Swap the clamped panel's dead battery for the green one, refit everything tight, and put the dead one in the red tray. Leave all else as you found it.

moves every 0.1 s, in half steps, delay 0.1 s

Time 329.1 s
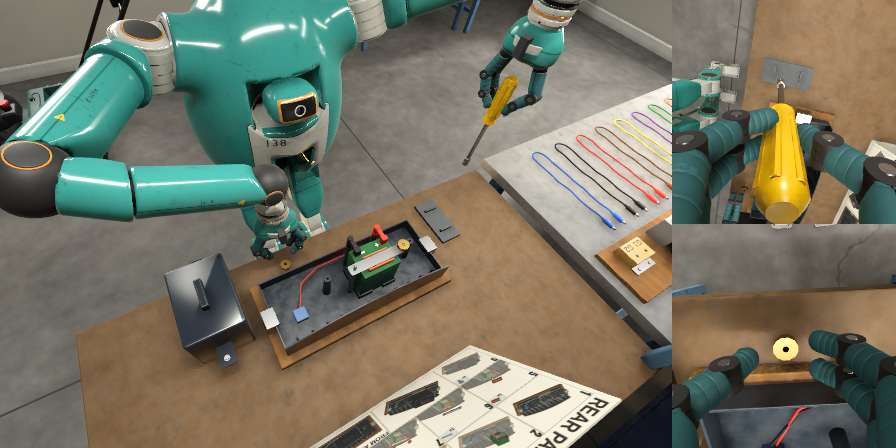C556 R473672344502600501588498547035t500473645i512525646m488526647e408585318 L577596385500600500562500422013t500516645i512488645m488484646e590562454

R506534490t500501500
R510558482500498500500
R508552486e514528498
R504532494t500504500i500497501m500496500e508514500
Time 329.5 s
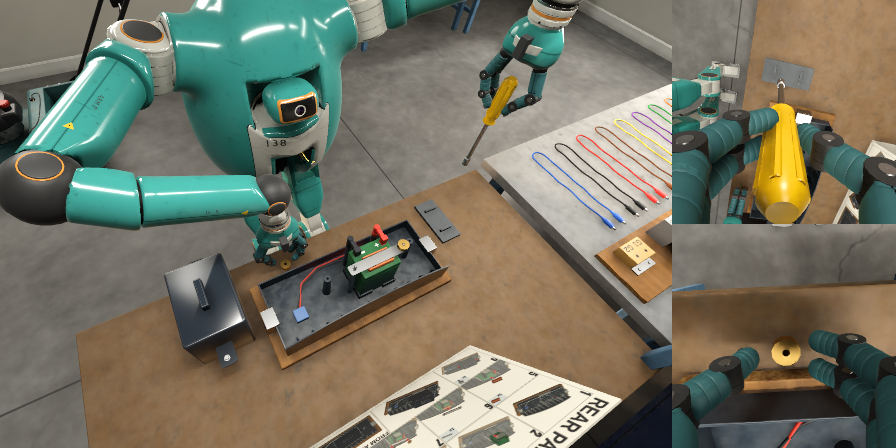C556 R475680342502600501588498548034t500474645i512525646m488525647e410591317 L577596385500600500562500422013t500516645i512488645m488484646e590562454

R500514498t500505500i500491501m500495500
Rm500495500
Rt500505500i500494500m500495500
R500500500t500505500i500497499m500495500
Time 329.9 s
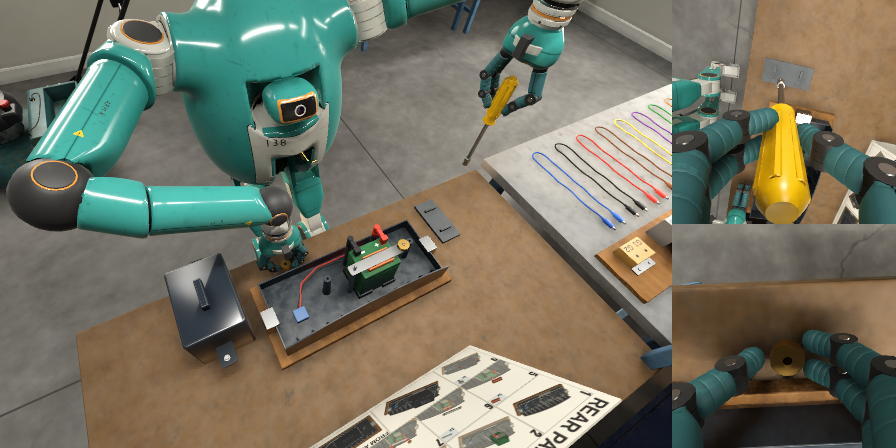C556 R475683341502600501588498548024t500478645i512518647m488520647e410592317 L577596386500600500562500422013t500516645i512488645m488484646e590561454

Rt500504499i500496499m500497499
Rt500513495i500488496m500490496
Rt500518492i500484494m500486494
Rt500514494i500488496m500489496
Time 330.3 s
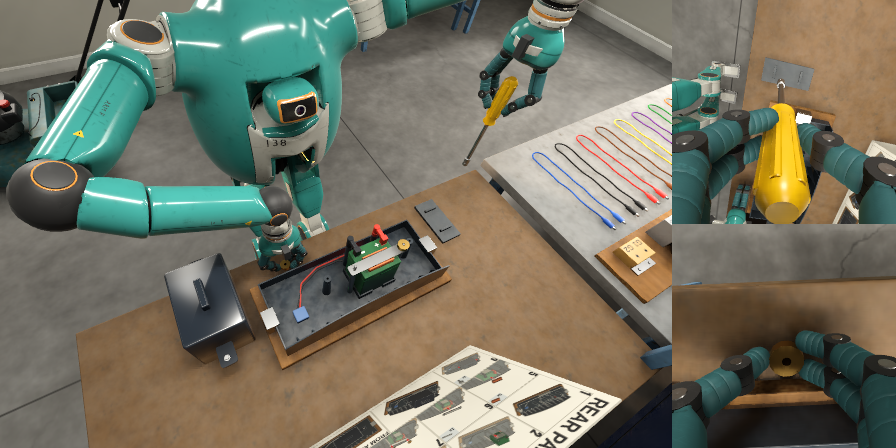C556 R475683341502600501588498548015t500483645i512514646m488517646e410592317 L577596385500600500562500422013t500516645i512488645m488484646e590562454

Rt500510496i500492497m500491497
Rt500509497i500493498
Rm500492498
hold
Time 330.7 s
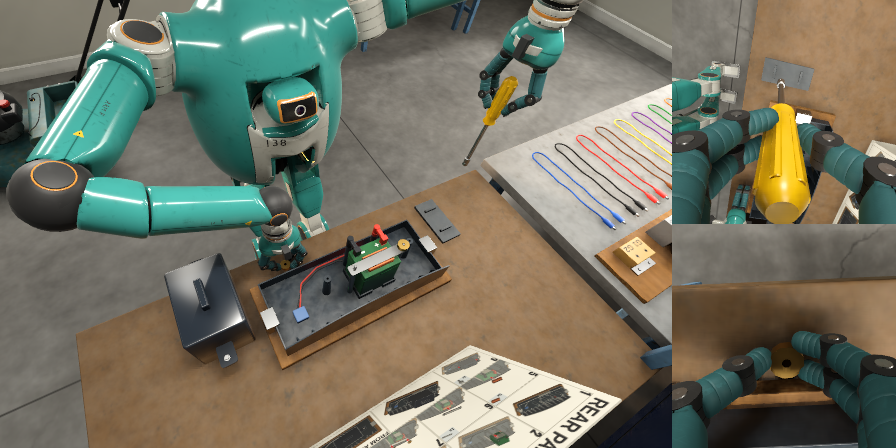C556 R475683341502600501588498548015t500483644i512514646m488517646e410592317 L577596385500600500562500422013t500516645i512488645m488484646e590561454

R500498500t500509497
R500492500t500508497i500494498m500493498
R500484500t500507498
R500482500i500495498m500494498
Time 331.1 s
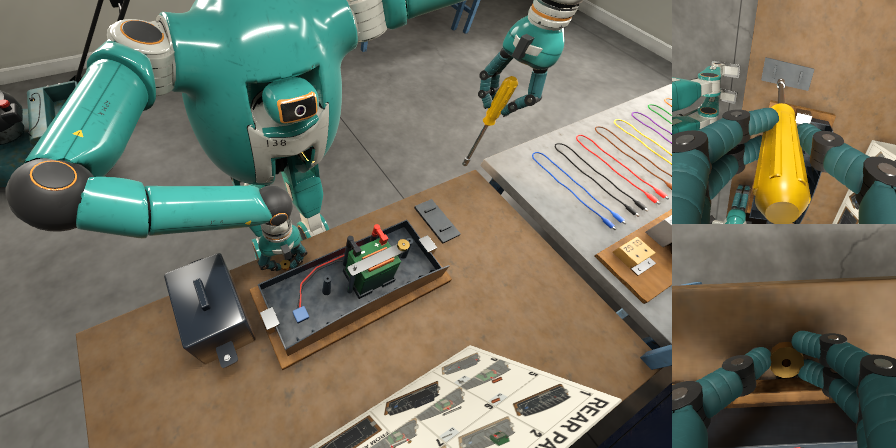C556 R475682341502600501588498548015t500483645i512514646m488517646e410591317 L577596385500600500562500422013t500516645i512488645m488484646e590561454

R500478500500494500500t500506498
R506454498500460500500m500495499
R512430494500424500500t500506498i500496499
R520422490500408500500
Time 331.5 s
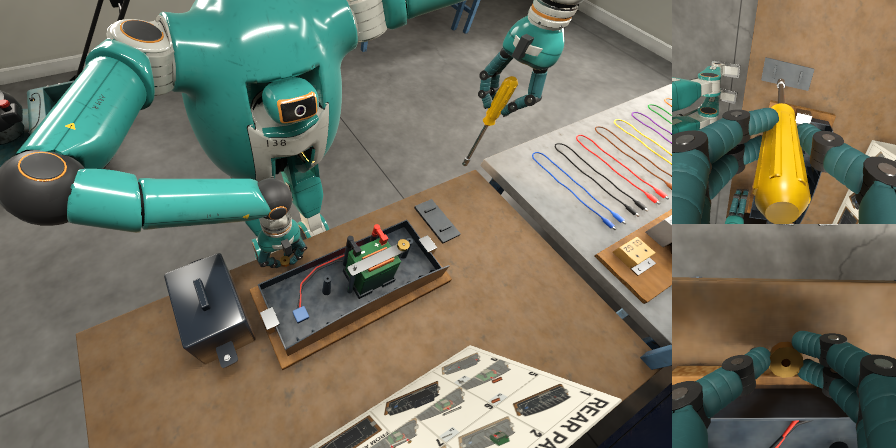C556 R476674341502600501576498565015t500482645i512514646m488517646e409584318 L577596385500600500562500422013t500516645i512488645m488484646e590561454

R528422487500404500500m500494498
R538428485500402500500i500495498e524460505
R546432483500402502500m500495498
R554438479500404502500t500505498
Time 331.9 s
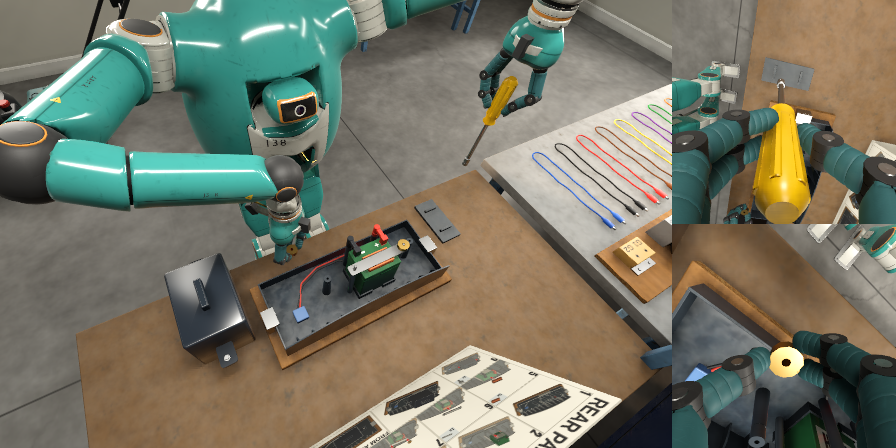C556 R482657338501600502513498599016t500482645i512514646m488517647e414576319 L577596385500600500562500422013t500516645i512488645m488484646e590562454

R558442477500404500500i500496498
R561448475500402500500i500496499e550490507
R565456473500402500500t500507497e556492511
R569462473500404500500t500509497i500494498m500494498e562500513
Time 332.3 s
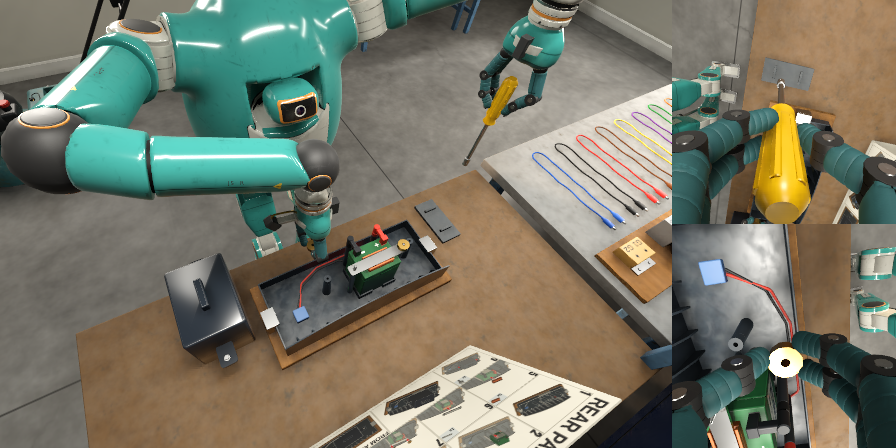C556 R495645333498600502444497583016t500482645i512514646m488516646e425574320 L577596385500600500562500422013t500516645i512488645m488484646e590562454

R573468470498404500500m500493498e566506513
R573486470498402500500t500509497i500493497e568514515
R567500473500410498500e564518517
R542502485500444498500
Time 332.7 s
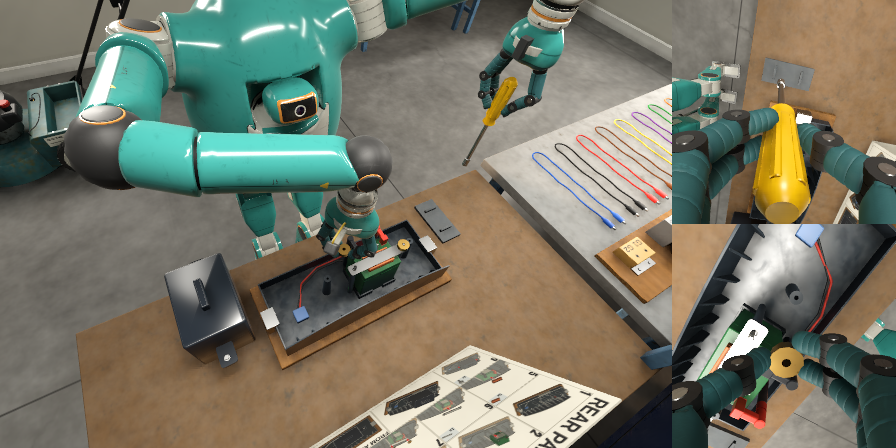C556 R511640327497600501403497525015t500483645i512514646m488517646e440577324 L577596385500600500562500422013t500516645i512488645m488484646e590562454

R512502496 Lt500480491i500511495
Rt500506498i500495499m500494498
Rt500505498i500497499m500495498
R500502500
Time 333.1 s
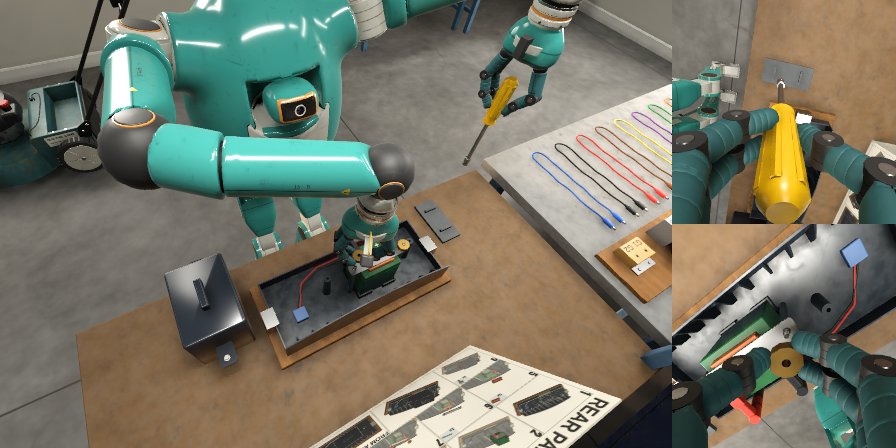C556 R514640325497600500400497509015t500483645i512514646m488517646e441577324 L577596385500600500562500422013t500516645i512488645m488484646e590561454

R500510500t500505499
R500518498i500496499
R498522496500498500500
R498522496
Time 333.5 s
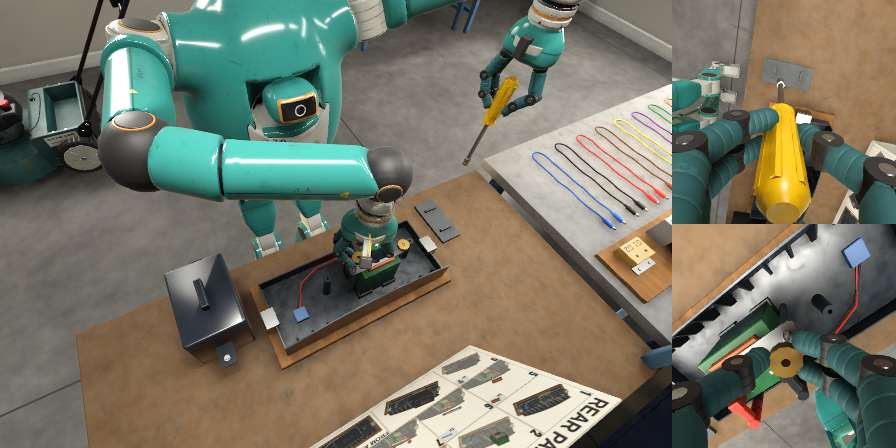C556 R514643325498600500400498509016t500482645i512514646m488517646e441579324 L577596385500600500562500422013t500516645i512488645m488484646e590561454

R498518498
R500512500t500504498i500497499m500497499
R500508500t500503498i500498499
R500510500t500502499m500498500
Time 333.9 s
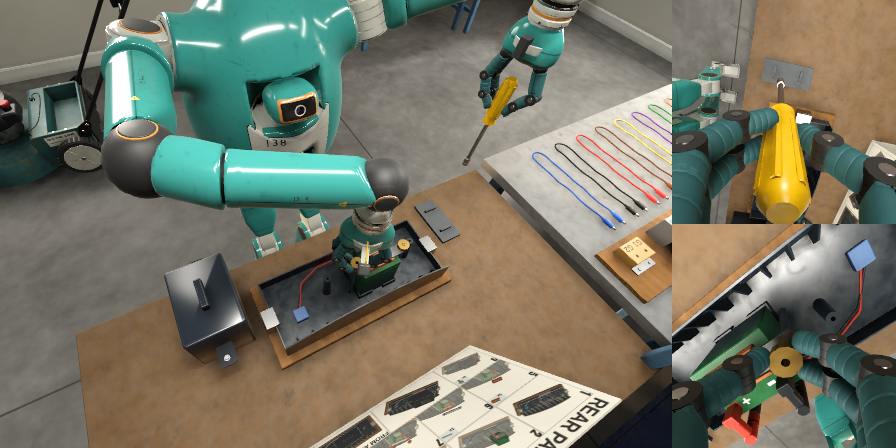C556 R514646325498600500400498508016t500482645i512514647m488517646e441581324 L577596385500600500562500422013t500516645i512488645m488484646e590561454

R500514500t500503499
R500520498t500507498i500496499m500495499
R500514498t500510496i500494498m500491497
Rt500507498i500496499m500492498
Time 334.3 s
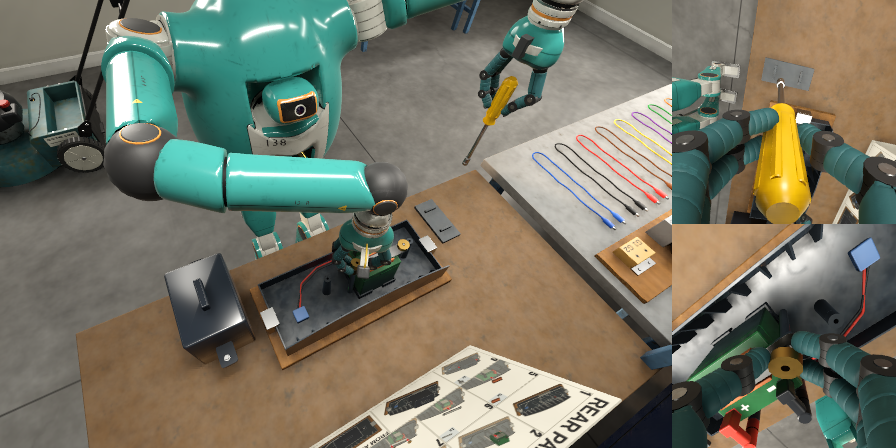C556 R514649324498600500400498508015t500483645i512513646m488518647e441582324 L577596385500600500562500422013t500516645i512488645m488484646e590561454

hold
hold
R500502502500550500500t500510496i500494498m500488496e500494500
R500502504500600500500t500511495m500487495
